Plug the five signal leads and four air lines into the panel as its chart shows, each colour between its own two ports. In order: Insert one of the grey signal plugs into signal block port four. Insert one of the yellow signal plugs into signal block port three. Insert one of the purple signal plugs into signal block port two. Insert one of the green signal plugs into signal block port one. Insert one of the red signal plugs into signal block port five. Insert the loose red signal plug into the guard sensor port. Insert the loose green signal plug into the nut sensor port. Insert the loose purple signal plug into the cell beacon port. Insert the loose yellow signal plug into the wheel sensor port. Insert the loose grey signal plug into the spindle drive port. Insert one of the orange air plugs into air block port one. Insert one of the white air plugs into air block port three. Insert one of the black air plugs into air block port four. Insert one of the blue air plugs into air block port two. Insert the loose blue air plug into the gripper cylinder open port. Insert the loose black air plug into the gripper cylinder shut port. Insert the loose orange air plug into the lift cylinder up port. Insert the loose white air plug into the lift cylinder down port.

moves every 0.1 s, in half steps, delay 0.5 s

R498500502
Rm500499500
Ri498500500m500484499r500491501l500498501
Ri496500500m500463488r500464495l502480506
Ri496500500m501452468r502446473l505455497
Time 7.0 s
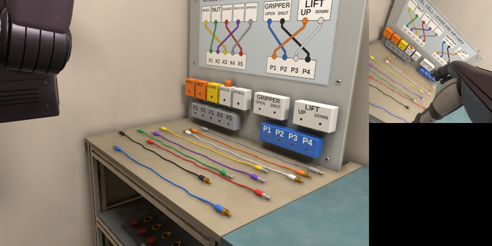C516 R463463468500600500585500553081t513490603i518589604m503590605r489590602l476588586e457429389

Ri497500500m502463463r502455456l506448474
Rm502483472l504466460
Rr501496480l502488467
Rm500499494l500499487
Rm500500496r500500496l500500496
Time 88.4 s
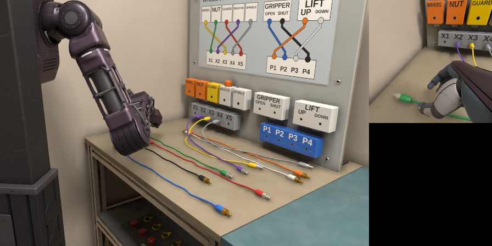C516 R467589556461575554581499559017t512519604i512560605m506537563r492533556l482532550e467566451

R498502502
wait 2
R487510517
R477520532
R471526544
R473526541
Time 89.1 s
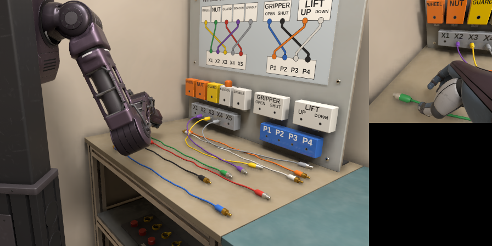C516 R467589556461575554581500559017t512519604i512560605m506537563r492533556l482532550e467566451

R477526532
R483524521
R487522517
R488518514
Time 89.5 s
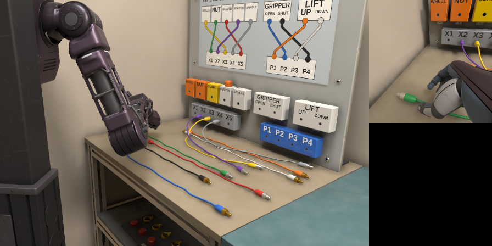C516 R464592561461575554581500559017t512519604i512560605m506537563r492533556l482532550e463568456

R492512510
hold
hold
Rt499504500i500495500
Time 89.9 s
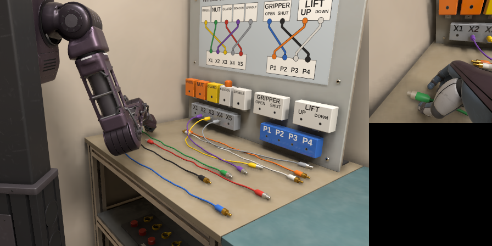C516 R460597566461575554581500559017t512519604i512560605m506537563r492533556l482532550e459570461

hold
hold
Rt499504500i500495500
Rt499504500i500495500
Ri500495500
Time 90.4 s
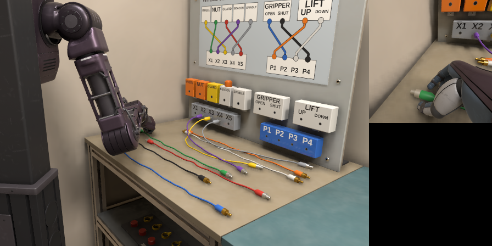C516 R459599568461574554581500559017t513519604i513560605m506537563r492533556l482532550e458571462

Rt499504500i500494500
Rt499504500i501495500
Rt499503500i500497500
Rt500508498i502492497m500500499r500500499l500500499
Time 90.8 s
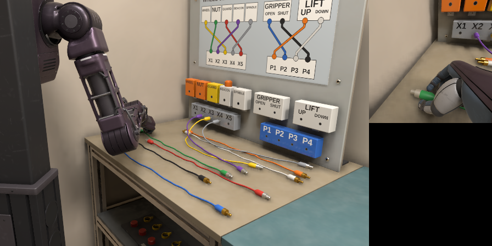C516 R459598568461574554581500559010t513523604i513554605m506537563r492533556l482532550e458571462

Rt501515494i503485493m500500497r500500498l501500498
Rt501521491i504479490r500500497
Ri503481491m500500497l501501498
R498498502t500515495i501487495m500500497r500500497l501500498
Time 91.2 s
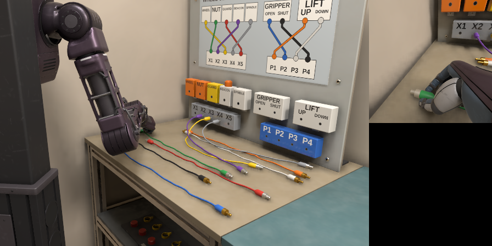C516 R459598568461574554581499559006t513525605i513550606m506537563r492533556l482532550e458571462

R498496500t500509498i501492498
R498496500m500500497r500500498l500500498
Rr500500498l500500498
Rm500500497r500500498
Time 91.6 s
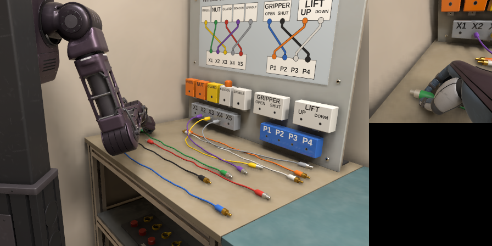C516 R459599567461575554581500559004t514526604i514548605m506537560r492533554l482533548e458571462

hold
Rt502510497m500500498r500501498l500501498
R503484506t502513496i502488496m500500498
R509460515500500502500t502514495i502488495
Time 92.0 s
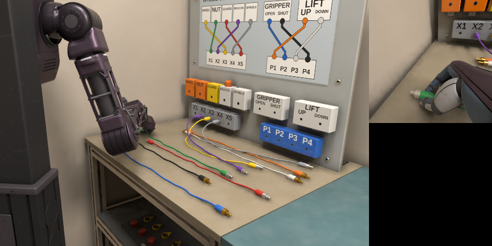C516 R459598568461575554581500559004t513526604i513549606m506537557r492533551l483533546e458571462

R525438536503502508500t502515495i503486495r500501499l500501499
R543424561507504517500m500501499
R563424580511510527500
R575430588512520530500
R582444583510532535500t503517494i501483493r499501499l500501500e513478585
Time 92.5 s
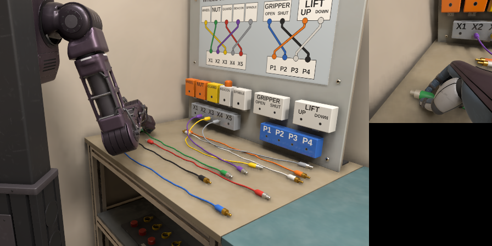C516 R460596568461574554581500558004t513526604i513549606m506537554r492534548l482534543e459570463

R579460569509544537500t503520493i501480491
R574476552504554536500t504523491i502478489
R563490534502558532500t505526489i502476487r500501500
R549500516497562531500t505528487i503473485
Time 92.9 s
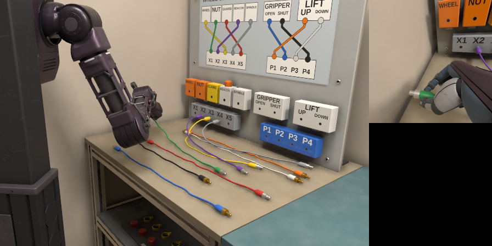C516 R469582581454566560583508555004t513527604i516548606m506538553r492535548l482535543e466567478

R541508501495564529500t506530486e452496547
R533514492492564526500t505530486e461494542
R530518487490566524500e463492541
R527524481488566522500e461488543
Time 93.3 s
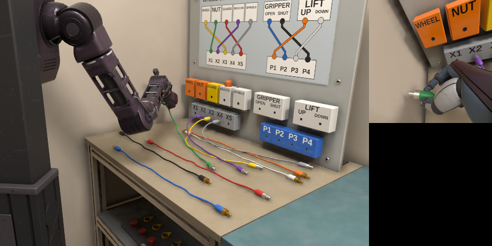C516 R486574595461552576592528528004t513527604i514548606m506538553r491536547l482535543e462564493

R524526475488566522500e463482545
R522528474485564521500e472476546
R522530476485564521500e482470550
R527532481487556517500
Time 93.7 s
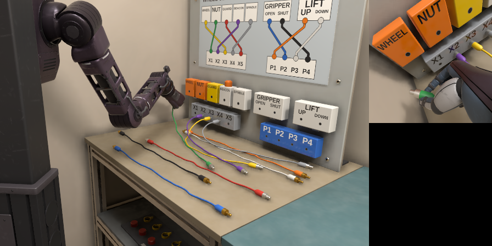C516 R495576596485549586588547488003t514527604i514548605m506538553r492536547l482536543e454563502

R529532491490542512500
R526522497493524507500
hold
Rt504527488i504476488
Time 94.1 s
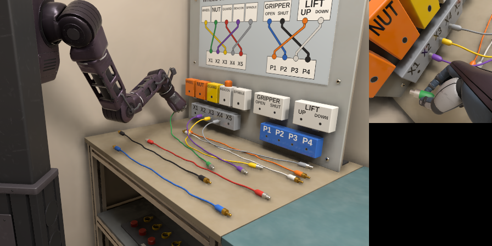C516 R501581591514556581565556450003t514527604i514548605m506538553r492536547l482536543e448559511

Rt503518493i502484493r500500499
R498498498t503515495i502488495
hold
hold
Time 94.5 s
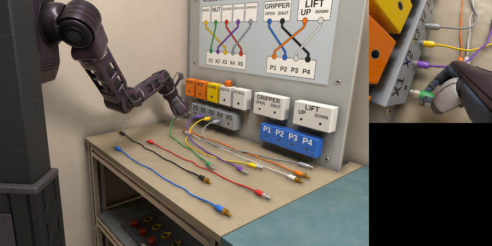C516 R507587590529563572546557432003t514527604i514548605m506538553r492536547l482536543e450554516

R504500501501496496500t501514496i502486495
R509500505503492493500
R511500504503494495500
R509500505
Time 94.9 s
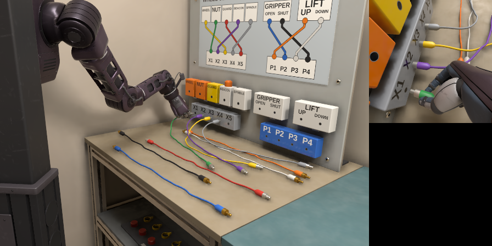C516 R507587590529563572545557432004t515527604i513549606m506538553r492536547l482536543e450554516

R507500505
R505498505
hold
Rt503517494i502483493
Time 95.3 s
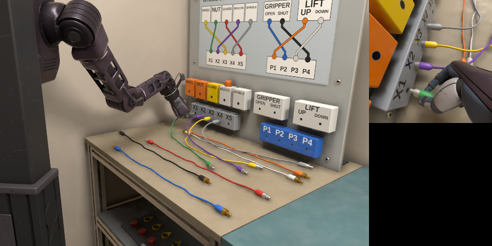C516 R509587591528561574549557434004t515527605i514549606m506538553r492536547l482536543e451554516

Rt504520492i503480491
Rt504523491i504478490
Rt504525489i505476488
Rt505527487i506473486
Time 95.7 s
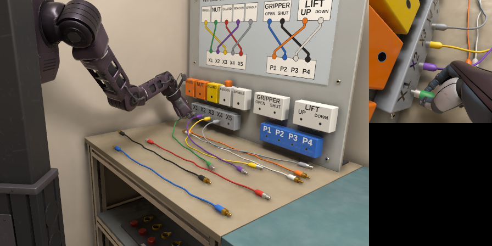C516 R510587591528561574549557434004t514527605i514549606m506538553r492536547l482536543e452553517

Rt505529486i506472484
Ri506472485
Rt505528487
hold
